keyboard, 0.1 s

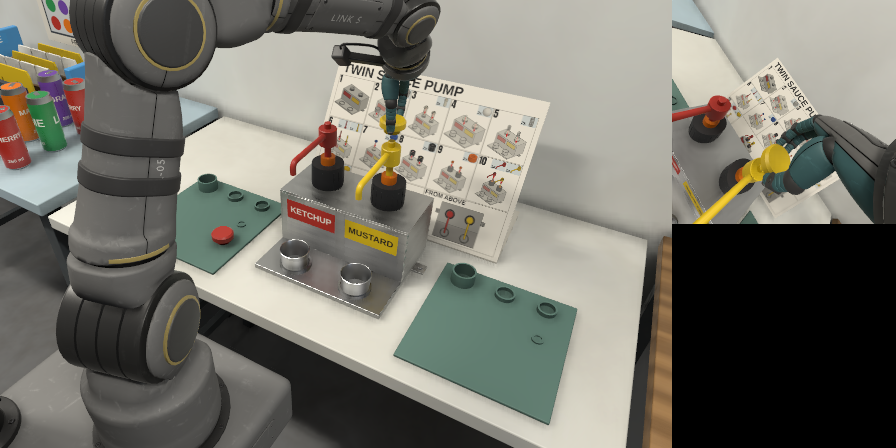R 96 341 723, -1 100 1, 25 -1 97, 36, tips 12 14 104, 20 63 105, 5 63 105. Base. Camera 616, 1 60 80, 100 -2 0

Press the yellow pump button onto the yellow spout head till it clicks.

> f3 x15
